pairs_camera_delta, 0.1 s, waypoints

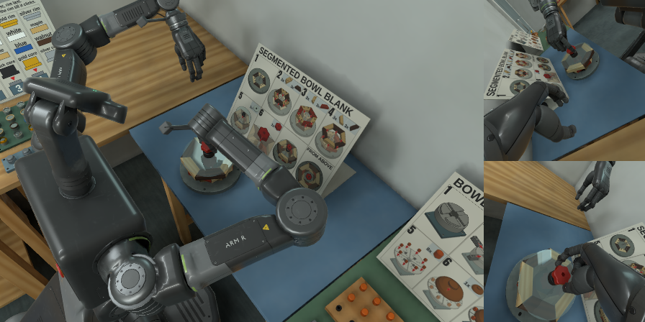R -98 -48 1061, 1 61 79, -7 -79 61, 11, tips -4 29 124, 33 64 125, 7 44 69, -10 41 63, -21 40 56. L -169 -287 1194, 0 61 79, -59 -64 49, 48, tips 15 -15 125, 23 -78 126, 6 -79 126, -10 -40 66, -21 -39 60. Base. Camera 931, -1 -61 -79

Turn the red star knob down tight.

R: position x=+0 y=+0 z=+0 rotation rx=+0.1 ry=-0.6 rz=-0.1 grip=-9 thumb thumb_x=+13 thumb_y=+5 thumb_z=-1 index index_x=-9 index_y=-6 index_z=-2 middle middle_x=+0 middle_y=+0 middle_z=+0 ring ring_x=+0 ring_y=+0 ring_z=+0 little little_x=+0 little_y=+0 little_z=+0 | L: position x=+0 y=+0 z=+0 rotation rx=+0.1 ry=-0.2 rz=-0.3 grip=-1 thumb thumb_x=+0 thumb_y=+0 thumb_z=+0 middle middle_x=+0 middle_y=+0 middle_z=+0 ring ring_x=+0 ring_y=+0 ring_z=+0 little little_x=+0 little_y=+0 little_z=-1 | base forward=+0 left=+0 turn_left=+0.0
